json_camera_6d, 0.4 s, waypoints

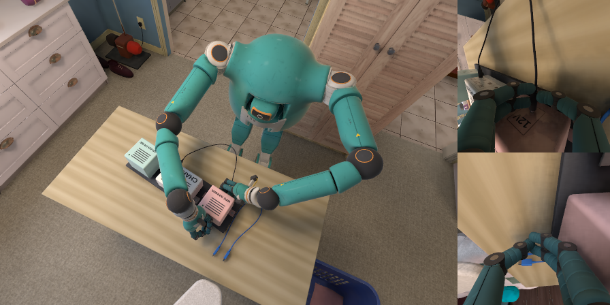R -88 290 844, 25 62 74, 54 -72 43, 0, tips 0 -7 145, 12 1 145, -12 1 145. L -9 153 921, -58 2 81, 59 70 41, 3, tips 0 12 130, 12 -6 131, -12 -11 130. Base. Camera 1752, 7 -47 -88
{"right": {"position": [-0.088, 0.290, 0.844], "rotation": [-0.803, -0.292, 0.520, 0.540, -0.725, 0.428], "gripper": 0.000, "thumb": [0.000, -0.007, 0.145], "index": [0.012, 0.001, 0.145], "middle": [-0.012, 0.001, 0.145]}, "left": {"position": [-0.009, 0.153, 0.921], "rotation": [0.562, -0.715, 0.416, 0.590, 0.699, 0.405], "gripper": 0.003, "thumb": [0.000, 0.012, 0.130], "index": [0.012, -0.006, 0.131], "middle": [-0.012, -0.011, 0.130]}, "base": [0.000, 0.000, 0.000]}

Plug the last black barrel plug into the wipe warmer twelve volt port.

{"right": {"position": [-0.082, 0.283, 0.850], "rotation": [-0.804, -0.288, 0.520, 0.539, -0.723, 0.432], "gripper": 0.000, "thumb": [0.000, -0.004, 0.144], "index": [0.012, 0.002, 0.145], "middle": [-0.012, 0.002, 0.146]}, "left": {"position": [-0.016, 0.164, 0.912], "rotation": [0.555, -0.717, 0.422, 0.591, 0.697, 0.406], "gripper": 0.000, "thumb": [0.000, -0.004, 0.118], "index": [0.012, 0.008, 0.121], "middle": [-0.012, 0.003, 0.123]}, "base": [0.000, 0.000, 0.000]}
